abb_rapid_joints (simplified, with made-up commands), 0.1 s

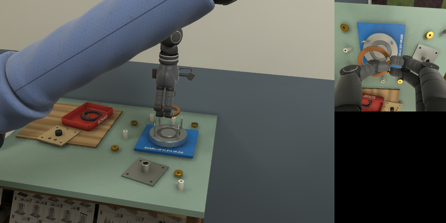R joints 24 126 -31 122 -69 26 -48, 395 -698 130, 0 1 -100, -93 37 0, 0, tips 0 -11 157, 15 8 159, -15 8 159. Torso joints 494. Base. Camera -600 -508 620, 89 -17 -43, -17 -98 4
MoveAbsJ [23.6,126.1,-31.4,122.2,-68.6,25.8,-48.4], v10, fine, tool0;
g_MoveTo 0.0;
Set_thumb [0.0,-10.8,157.3];
Set_index [15.2,7.8,158.8];
Set_middle [-15.2,8.4,159.4];
Set_torso [493.9];
Set_base [0.0,0.0,0.0];

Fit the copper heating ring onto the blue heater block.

MoveAbsJ [23.9,125.5,-33.3,122.7,-67.4,23.9,-48.8], v80, fine, tool0;
Set_thumb [0.0,-1.8,151.9];
Set_index [15.2,1.1,154.9];
Set_middle [-15.2,-0.6,154.4];
